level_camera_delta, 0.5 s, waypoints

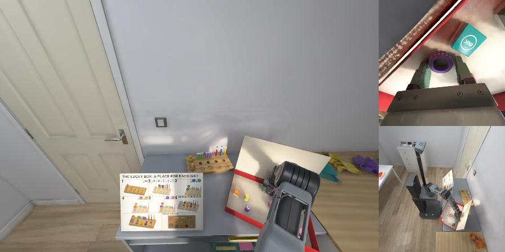R 509 789 456, 1 100 0, 55 0 -84, 55. Base. Camera 808, 0 53 85, 100 0 0

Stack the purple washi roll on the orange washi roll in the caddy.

R500500500500500500493 B500500500
